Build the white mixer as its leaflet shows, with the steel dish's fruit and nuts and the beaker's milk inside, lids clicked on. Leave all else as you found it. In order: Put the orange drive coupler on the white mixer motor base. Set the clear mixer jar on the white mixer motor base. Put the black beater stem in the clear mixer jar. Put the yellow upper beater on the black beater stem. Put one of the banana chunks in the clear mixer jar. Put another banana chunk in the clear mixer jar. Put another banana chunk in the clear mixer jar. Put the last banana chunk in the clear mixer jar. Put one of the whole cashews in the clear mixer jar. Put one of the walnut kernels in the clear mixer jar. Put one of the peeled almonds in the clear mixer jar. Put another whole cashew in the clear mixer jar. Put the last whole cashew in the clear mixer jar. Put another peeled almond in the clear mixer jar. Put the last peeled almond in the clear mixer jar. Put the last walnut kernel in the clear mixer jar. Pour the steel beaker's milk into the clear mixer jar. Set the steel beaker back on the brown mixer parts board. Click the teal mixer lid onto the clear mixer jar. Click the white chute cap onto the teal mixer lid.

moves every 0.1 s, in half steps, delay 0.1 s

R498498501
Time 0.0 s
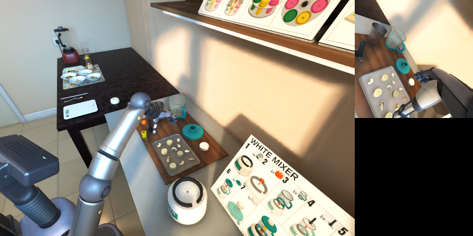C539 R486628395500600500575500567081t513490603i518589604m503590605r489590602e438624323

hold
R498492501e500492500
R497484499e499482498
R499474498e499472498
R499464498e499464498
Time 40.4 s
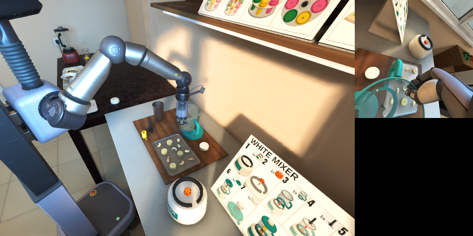C539 R511634407509595530480531407000t514534603i518544605m504543605r490539602e446547402

R500466365500502496500e496466428
R494466366e492468430
R490468364e490472431
R486468365e488474431
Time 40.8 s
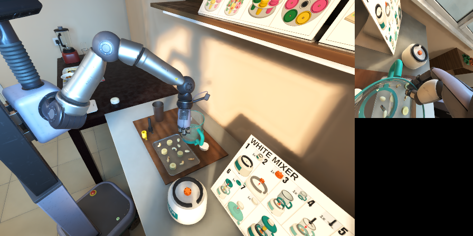C539 R511630387510595530479531407000t514534603i518544605m504543605r490539602e445542393

R484468365500502498500e486478431
R482468365t503528484i498480489e487482443
R480470365e490488463
R480470365e498496480
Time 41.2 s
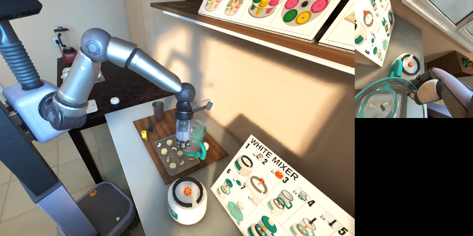C539 R509625364511595530479531407000t514534603i518544605m504543605r490539602e443538382

R481472369500502496500e505502487
R483476375e511506487
R484480383e516510482
R486486395498500498500e517512476
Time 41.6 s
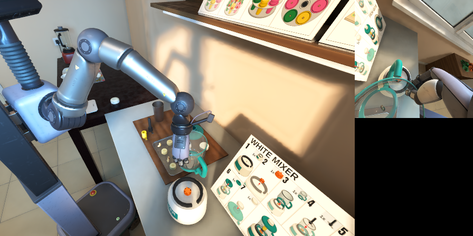C539 R506621340512595530478532408000t514534603i518544605m504543605r490539602e444538378

R487492409e519516476
R489504427e519516476
R489514445
R492520467
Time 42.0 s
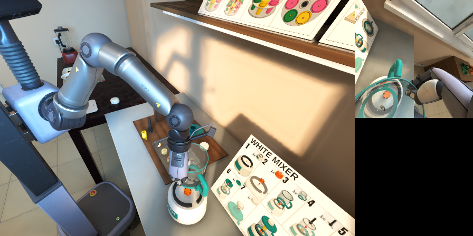C539 R505620326512595529478531407000t514534603i518544605m504543605r490539602e446540375

R496520482
R498514496
R498508500
Rm500489494
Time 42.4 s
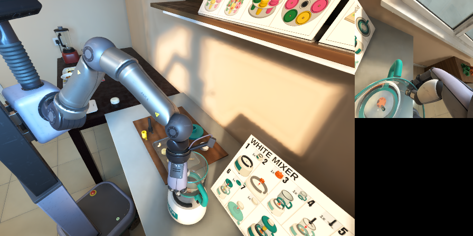C539 R504624321512595529478531407000t514534603i518544605m504543605r490539602e448542373

hold
hold
R498496502502500498500
hold
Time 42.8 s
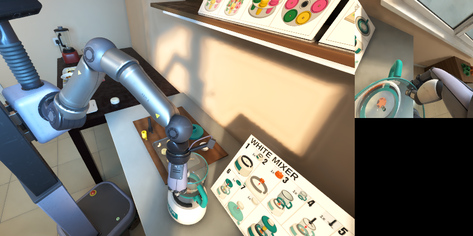C539 R504624321512595529478531407000t513534603i518544605m502542604r490539602e448542373

R498498502
R496502500500500500500
R496506502498500500500
R496508502
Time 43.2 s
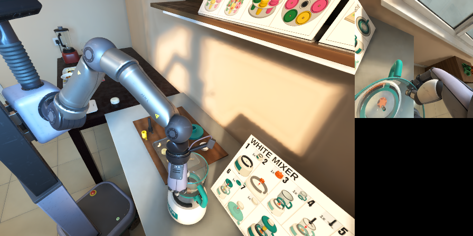C539 R504625321513595529479531407000t513534603i518544605m502542604r490539602e448542373

R496510502496498502500
R496510502
R496510502496498502500
R498508502
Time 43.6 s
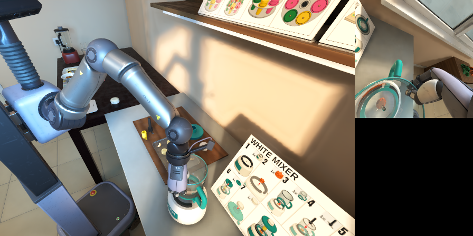C539 R504627321511596527479529407000t513534603i518544605m502542604r490539602e450543374

R498508502t502528484
R498508502
R498508500
R498508500
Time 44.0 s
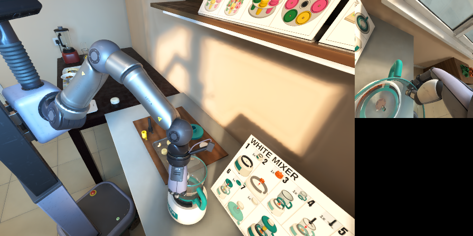C539 R504629322511596526479528406000t513534603i518544605m502542604r490539602e451544374

R498508500
R496508502
R496508502
R498508502
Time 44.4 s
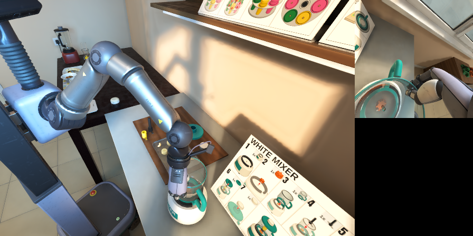C539 R504631321511596526479528406000t513534603i518544605m502542604r490539602e451545374

R498506502
R498506500
R498504500
R498502500
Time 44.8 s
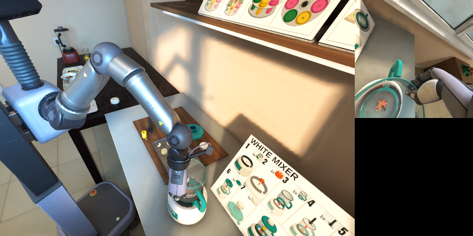C539 R504633322511596526479528406000t513534603i518544605m502542604r490539602e452545374

R498500502
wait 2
R498502502500500500500t500515494i499489495m501495497
R498502502500498500500t500501500i500500501m500499500
R498502502500496500500t500499500i500502500m500502500r500502500
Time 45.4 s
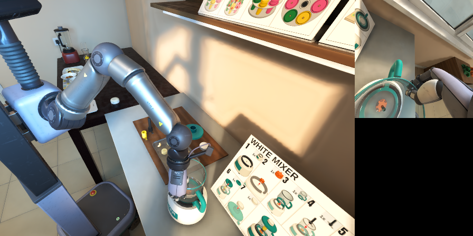C539 R504633322511596526479528406000t513533604i518544606m502542604r490539602e452546374

R498498502t500498499i500503499m500503500r500503500
R498480500t500497499i500504499m500504500r500505500
R498452500500498500500t500492500i500510499m499510500r500514501
R498416502t500489501i500512499m500512501r500514500
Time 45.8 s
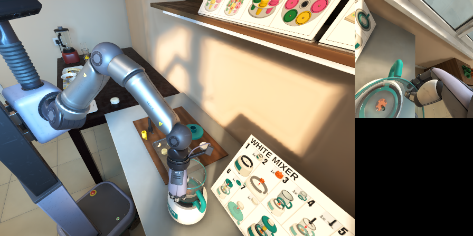C539 R504632321510596526481528406004t513530603i518548605m502545604r490543602e452545374

R498392502t500493501i500508500m501510501
R498382502i500503500r500506499
R498390500e476480515
R498424502
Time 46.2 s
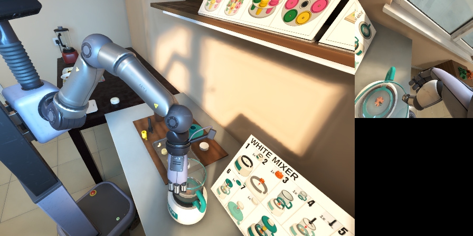C539 R504613321510596526481528406023t513521604i518557605m503557605r490557602e445540376

R498460502
hold
hold
hold
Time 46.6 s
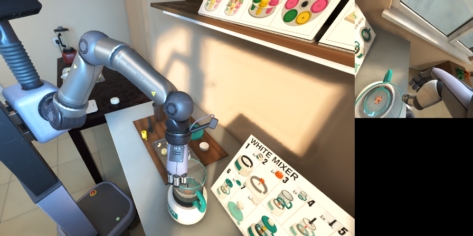C539 R504608322510596526481528406023t513521604i518557605m503557605r490557602e445539377

hold
R498498502
R500498504
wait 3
R498500502
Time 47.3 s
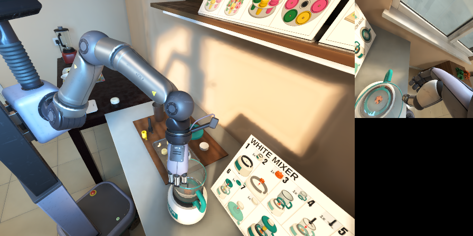C539 R504608322510596526481528406023t513521604i518557605m503557605r490557602e445539377

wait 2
Rt499499500i500502500
Rt499493502i500510502m500505501r500496498
Rt499481502i501518502m501516502r501483487
Rt500473499i502526499m502526501r502478473
Rt501476497i502522497m502526499r502482462
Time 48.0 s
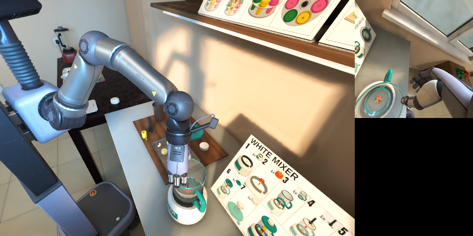C539 R504608322510596526481528406048t512509606i518571607m503567607r490545594e445539377

Rm501517498r501494470
Rr500499484
Rr500499494
Rr500500496
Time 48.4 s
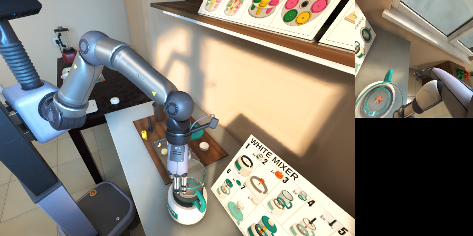C539 R504608322510596526481528406081t513490603i520589604m505589605r492534559e445539377

hold
B498497505
B494488519
B488476537
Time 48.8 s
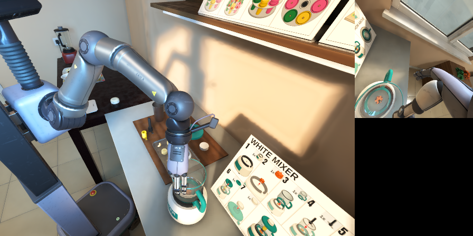C539 R505608323510596526482528406081t513490603i520589604m505589605r492534555e446539377

B484467551
B483465555
B486469548
B490479533
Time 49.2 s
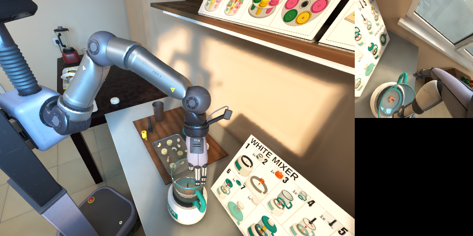C539 R520609330505596528496528404081t513490603i520589604m505589605r492534555e454539376

B496491515
hold
hold
hold
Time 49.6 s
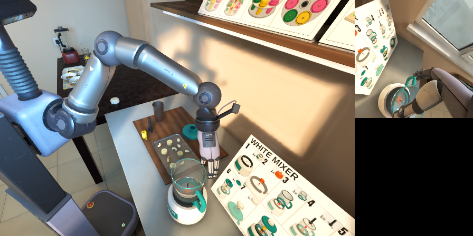C539 R524608334504596528500528404081t513490603i520589604m505589605r492534555e454539377

hold
hold
hold
hold
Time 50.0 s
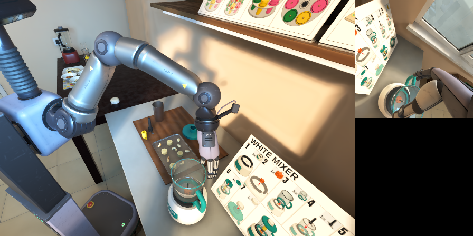C539 R524608334504596528500528404081t513490603i520589604m505589605r492534555e455539377

hold
hold
hold
hold
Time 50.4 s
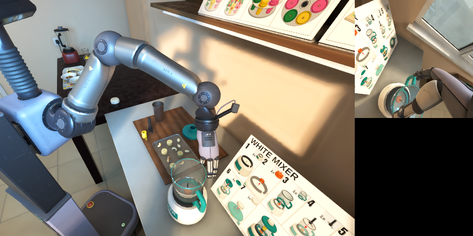C539 R524608334504596528500528404081t513490603i520589604m505589605r492534555e455539377

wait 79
R498478502500498500500t500503501i500498501m500498500
R498458506500494500500t500515501i500487501m500490500
R492450523498486500500t500516501i500485501m500488500
R486458547496480500500t499513500i500489500m500488500
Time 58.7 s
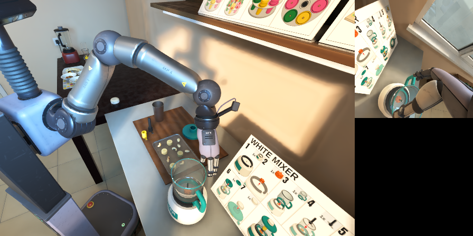C539 R524604334504596528502528404071t513498605i520580606m505583605r492534555e453538377

R478480576496470500500t499512500i500490500m500488500
R474498598494462500500t500514500i500489500m500488500
R471514608494454500500t500508500i500489500m500488500
R469522610494452500500t500505500i500495500m500490500
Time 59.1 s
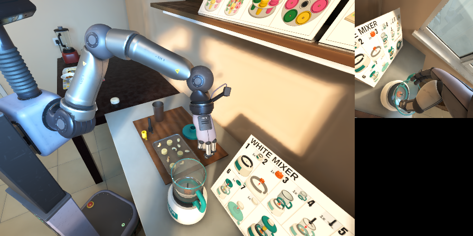C539 R521601347500597525519525405040t513515605i520566606m505568605r492534555e445535384

R469528606494452500500t500503500i500495500m500495500
R472530600494452500500m500497500
R474530594494450500500i500497499m500498499
R472530592496450498500t501512497i499493498m500493498r500500498
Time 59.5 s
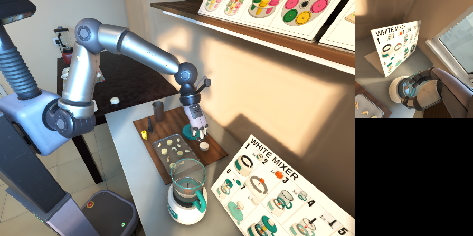C539 R516605362494598521541522412030t513518605i520561606m505561605r492534555e438533389

R473530588496452498500t500503500i500498500m500498500r501500500
R471528586496452498500t500499501i500501501m501501501r500500501
R469528584496452496500
R467528582496450496500t500497500
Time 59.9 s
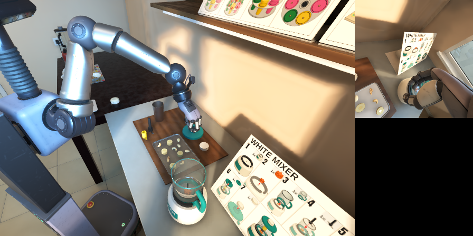C539 R512611377490598516565519426023t513522604i520557605m505557605r492534555e432532393

R465528579496450496500m500501500
R463526579496450496500
R462526577496452496500
R460526575496452496500
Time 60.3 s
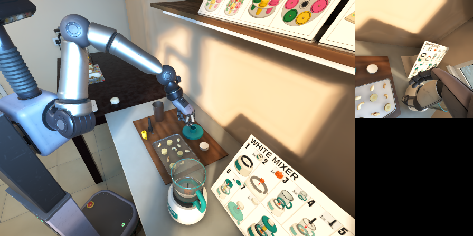C539 R507616390488599510584516447027t513520604i520559606m506559605r492534556e426532394

R458528575496452496500
R456528573498452494500
R454528572498450494500
R450528572498450494500
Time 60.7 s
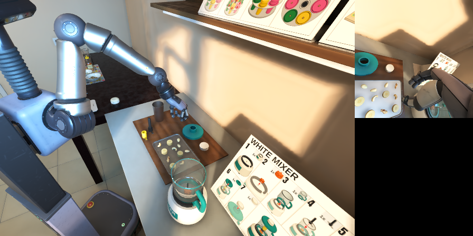C539 R501621402489599505595512472027t513519604i520559606m506559605r492534556e422531395

R448528572498450494500
R446528570500452494500
R442528570500452494500
R440530571500452496500
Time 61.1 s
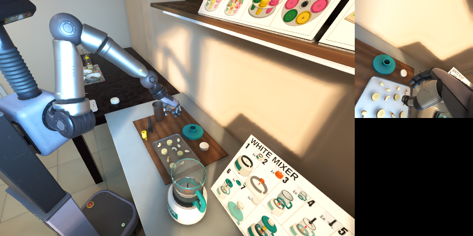C539 R493626414492600501600508500027t513519604i520559606m506559605r492534556e419531395

R436530571500450496500
R434532573500450494500
R432534575502450494500
R430538577502452494500
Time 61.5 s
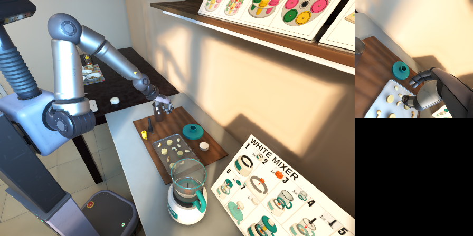C539 R483631426495600499596505528027t513519604i520559606m506559605r492534556e417531396

R427542578502454496500
R429544579502456496500
R434546573502460496500
R443546564502466496500
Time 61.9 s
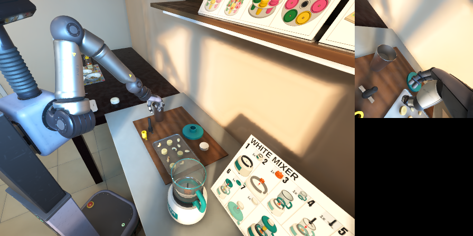C539 R472638439498600499585502553027t513519604i520559606m506559605r492534556e416534401

R456548547502476498500
R469548532502486498500
R482542519502492500500
R491532507
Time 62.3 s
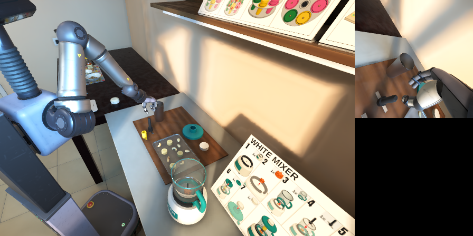C539 R464646447500600499576500565027t513519604i520559606m506559605r492534556e414539409

R496520502
hold
R500504500
hold
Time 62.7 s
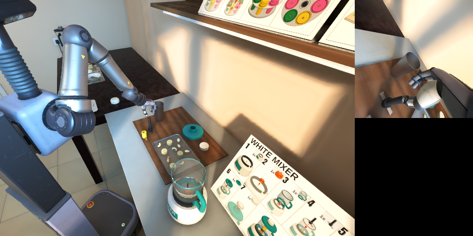C539 R463650448500600500574500567027t513519604i520559606m506559605r492534556e415542413

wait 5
R498500498
hold
hold
hold
Re506496497
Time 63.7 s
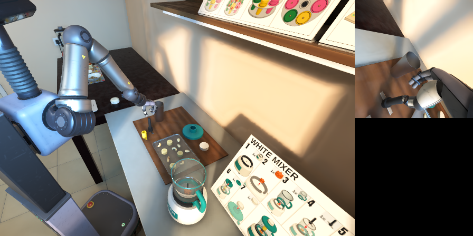C539 R463650448500600500574500567027t513519604i520559606m506559605r492534556e415542413

Re519492490
R498498500e533488485
Re542488479
Re548488478
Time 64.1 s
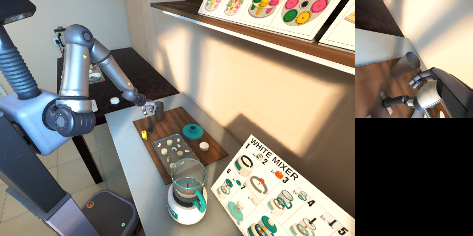C539 R463650448500600500575500567027t513519604i520559606m506559605r492534556e418541412

Re550490474
Re554490472
Re561494469
Re567496467
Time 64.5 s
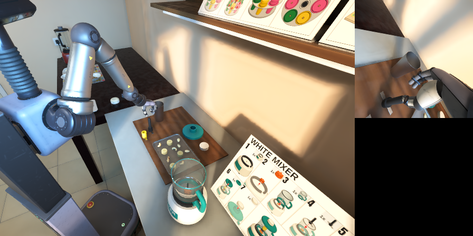C539 R463650448500600500575500567027t513519604i520559606m506559605r492534556e426539408

Re573500462
Re582506457
R498500498500504500500e578510458
R497500494500512500500e548508474
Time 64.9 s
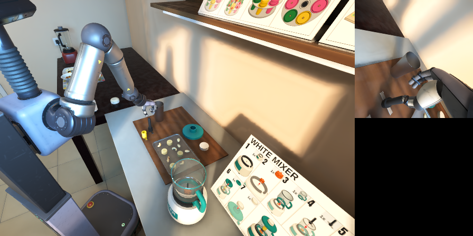C539 R463650448500600500575500567027t513519604i520559606m506559605r492534556e438539402

R493498489500522500500
R493498491500532500500
R493498493500540500500
R496498496500544500500
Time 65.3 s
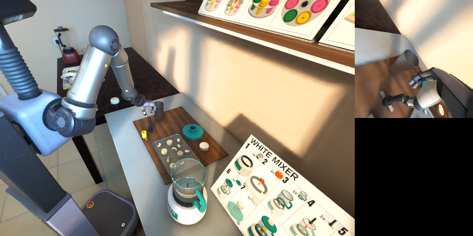C539 R462650447500600500583500556027t513519604i520559606m506559605r492534556e440540400

R496500498500546500500
R498498498500546500500
R498498498500546498500
R498498498498546498500
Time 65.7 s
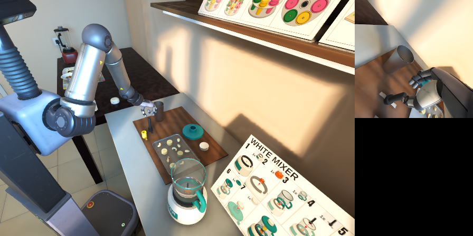C539 R462650447500600500593500536027t513519604i520559606m506559605r492534556e435540404

R496500498500546500500e499510516
R496500498500546500500e515512509
R496500496500542500500
R495500492500532500500
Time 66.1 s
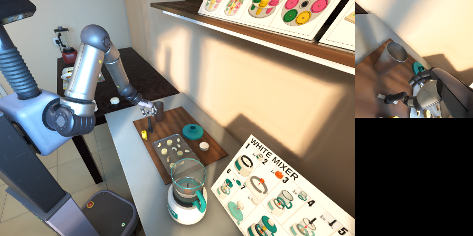C539 R462650446500600500600500507027t513519604i520559606m506559605r492534556e435542407

R493498489498522500500
R493498491
R495498494
hold
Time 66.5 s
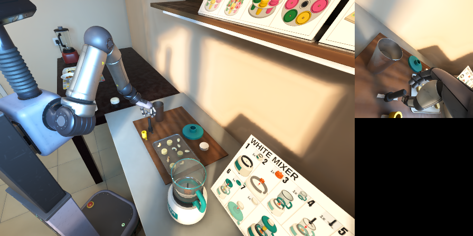C539 R461650445500600500600500494027t513519604i520559606m506559605r492534556e435542408

hold
hold
R498512500
R498524498502500500500
R498536498
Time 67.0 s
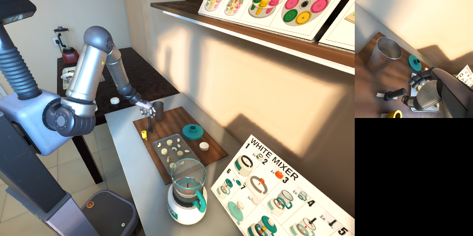C539 R461651444500600500600500494027t513519604i520559606m506559605r492534556e435543409

R498542498
R498538500
R498530500
R498518500
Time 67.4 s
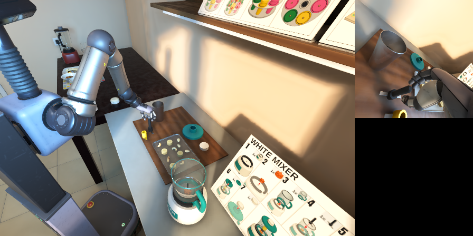C539 R461658444500600500600500494027t513519604i520559606m506559605r492534556e435547413

hold
hold
hold
hold
